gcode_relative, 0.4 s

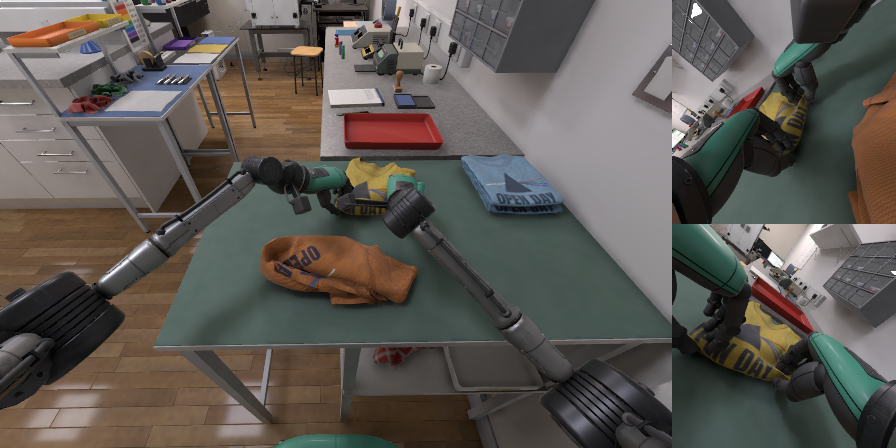R 585 -132 922, 37 -8 -93, 91 -19 38, 11, tips 15 33 125, 21 58 126, 4 59 126, -13 58 122, -28 60 109. L 585 -13 921, 16 -27 -95, -50 81 -31, 8, tips 15 -34 125, 21 -57 126, 4 -58 126, -13 -57 122, -28 -59 110. Base. Head 0 42. Camera 115 0 1353, 69 0 -72, 0 -100 0

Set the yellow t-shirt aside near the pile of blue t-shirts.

T1 G91 G1 X3.5 Y-0.9 Z-0.6 A0.0 B0.0 C0.0 S0.0
T1 M100 (thumb) -0.5 6.0 -0.3
T1 M100 (index) 0.2 -8.7 -1.0
T1 M100 (middle) 0.0 -6.4 -0.6
T1 M100 (ring) -0.1 -7.0 0.1
T1 M100 (little) 0.8 -7.2 0.1
T2 G91 G1 X1.5 Y-2.7 Z0.3 A0.0 B0.0 C0.0 S0.0
T2 M100 (thumb) 0.0 -8.3 -1.2
T2 M100 (index) 0.1 6.9 -1.4
T2 M100 (middle) -0.1 8.3 -0.3
T2 M100 (ring) -0.1 7.9 -0.8
T2 M100 (little) -0.5 7.8 -0.9
